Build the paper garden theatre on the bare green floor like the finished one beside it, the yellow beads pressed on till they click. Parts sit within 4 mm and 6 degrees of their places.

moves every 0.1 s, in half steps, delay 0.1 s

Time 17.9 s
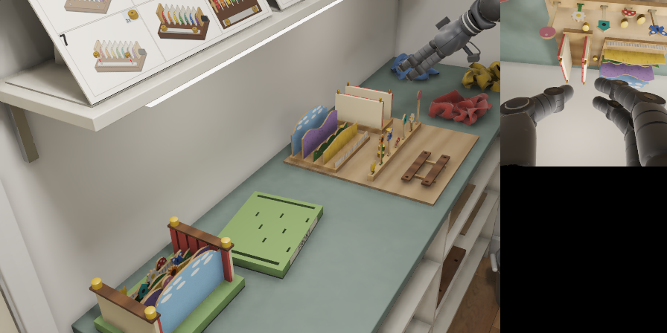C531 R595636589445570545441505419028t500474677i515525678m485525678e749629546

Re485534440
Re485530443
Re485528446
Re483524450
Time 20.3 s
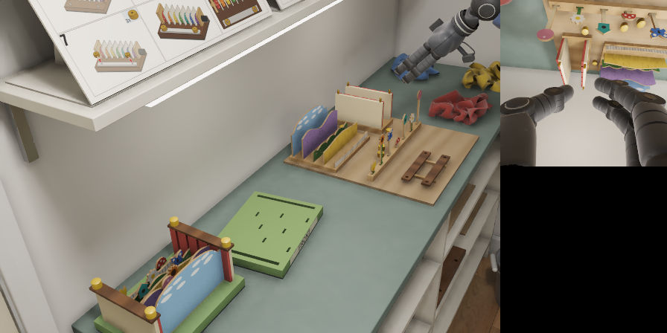C531 R592639591449575542441505419028t500474677i515525678m485525678e723648497

R439558542467500462500
R437562543463500458500e356440567
R440556543466500458500
R450548540469502461500
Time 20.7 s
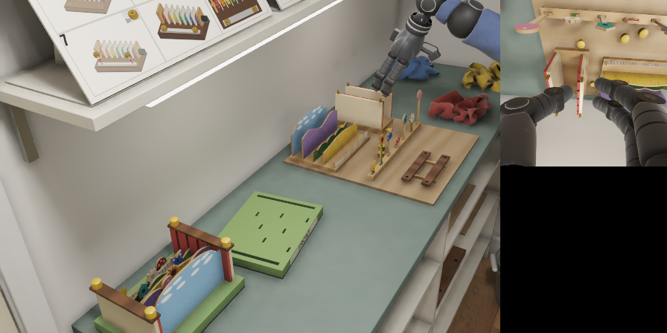C531 R580653600473594521442502419028t500474677i515525678m485525678e693639504

R465528533475502469500
R474506526481500477500
R482490519488500482500
R486480514489500486500
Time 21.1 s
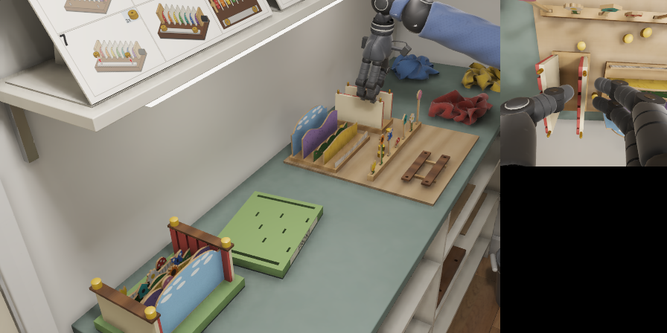C531 R573659607494600505442500419028t500474677i515525678m485525678e675626520

R491492508492500491500
R496510501
R502514499
hold
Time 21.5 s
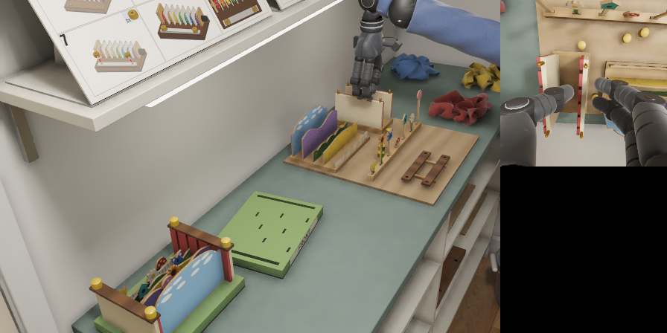C531 R571660609500600500442500419028t500474677i515525678m485525678e669619525

hold
R502496496500500500500
R503496497
R505496503 B500500501
R512496508 B500501503
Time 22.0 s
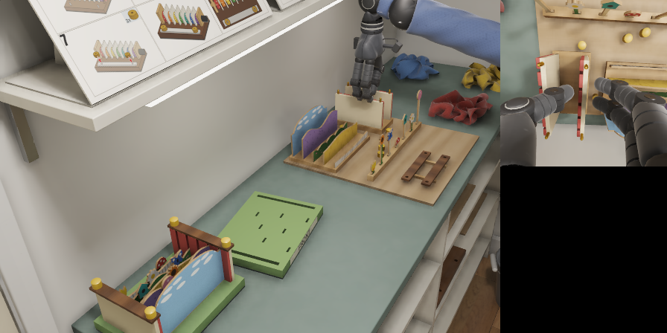C531 R571660609500600500442500419028t500474677i515525678m485525678e669620525

R520496515500502500500 B501503505
R526496523500504500500 B501504507
R532496531500504500500 B502505509
R539496536500504500500 B502506511
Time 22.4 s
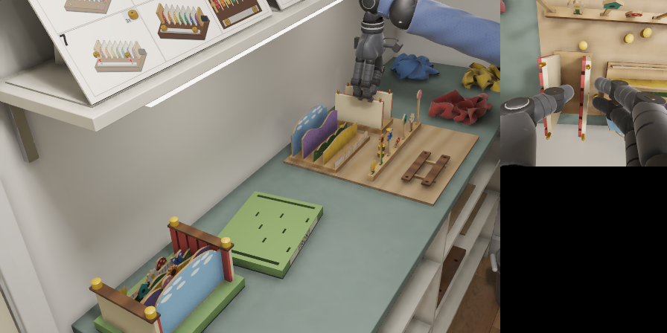C531 R572660609500600500442500419028t500474677i515525678m485525678e668620525

R548496544500506500500 B502508514
R553496550500506500500 B502509516
R559496555503508500500 B503509517
R566496563503508500500 B503510519
